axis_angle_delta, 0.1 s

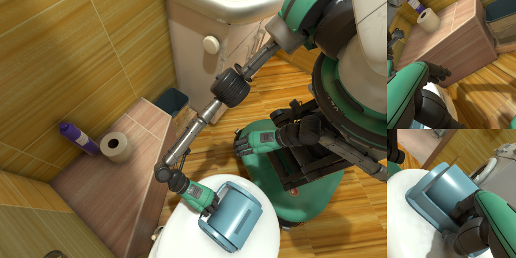R 487 77 494, -22 29 -93, -66 66 37, 4, tips 16 36 123, 21 57 125, 4 54 125, -13 52 121, -28 54 109. L 280 -46 551, 0 1 -100, -90 44 0, 96, tips 15 12 123, 21 -106 124, 4 -106 125, -13 -107 122, -28 -104 102. Camera 556 139 1225, -12 -43 -89, -95 32 -2

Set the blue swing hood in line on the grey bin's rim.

right position: -0.1 0.0 0.0; rotation: -0.09 0.97 -0.22 0.2; gripper: 0.0; thumb: 0.1 1.0 -0.3; index: 0.0 -0.7 -0.2; middle: 0.0 -0.5 -0.2; ring: 0.0 -0.2 -0.1; little: 0.0 -0.2 0.0
left position: 0.0 0.0 0.0
